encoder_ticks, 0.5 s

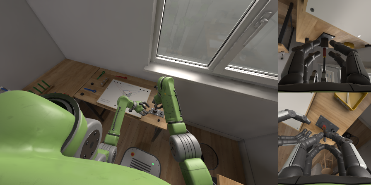R joints -28 -6 73 39 129 135 -148, 484 16 155, 1 0 -100, 58 -81 1, 1, tips 19 -8 146, 18 10 147, -18 4 145, -18 -5 145. L joints 9 -22 25 98 72 -100 -126, 459 93 75, 36 -61 -71, 86 51 0, 24, tips 18 20 147, 18 -20 147, -18 -20 147, -18 20 147. Torso joints 768. Base. Camera 101 28 805, 55 21 -81, 36 -93 0
1729,1979,2883,2494,3519,3584,366,1,19,-8,146,18,10,147,-18,4,145,-18,-5,145,2154,1801,2331,3158,2868,913,610,24,18,20,147,18,-20,147,-18,-20,147,-18,20,147,768,0,0,2048

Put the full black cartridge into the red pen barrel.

1729,1980,2873,2498,3527,3574,372,0,19,23,126,17,-35,111,-18,-36,112,-18,34,113,2154,1802,2331,3157,2868,913,610,24,18,19,147,18,-19,147,-18,-20,147,-18,19,147,768,0,0,2048
